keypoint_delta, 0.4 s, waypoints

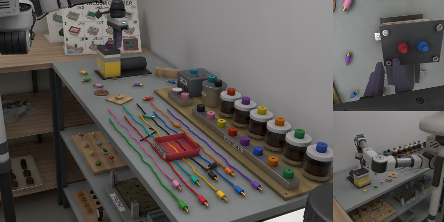R -191 527 1851, 0 100 0, -56 0 83, 16. Base. Camera 680, 2 41 91, 100 -5 0

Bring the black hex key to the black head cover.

R515478455506501504496501495
